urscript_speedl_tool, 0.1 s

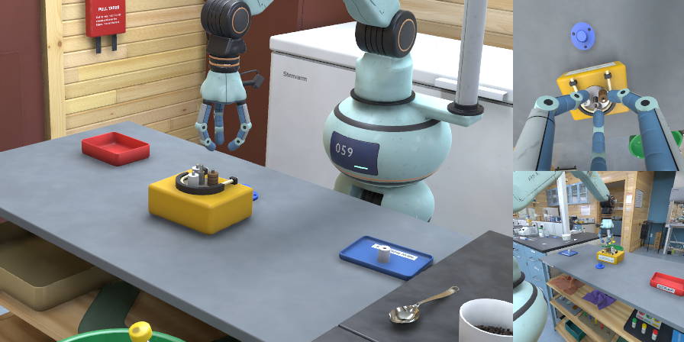R -47 524 1586, 0 100 -1, 18 -1 -98, 32, tips 0 -24 146, 20 12 146, -21 12 147. Base. Camera 680, 2 35 94, 100 -5 0

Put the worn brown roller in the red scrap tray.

speedl(in_tool([-0.056, 0.059, 0.006, 0.01, -0.03, -0.62]), a=5)
rq_move(197)
set_thumb([0.000, 0.000, 0.000])
set_index([0.000, 0.000, 0.000])
set_middle([0.000, 0.000, 0.000])
set_base([0.000, 0.000, 0.00])
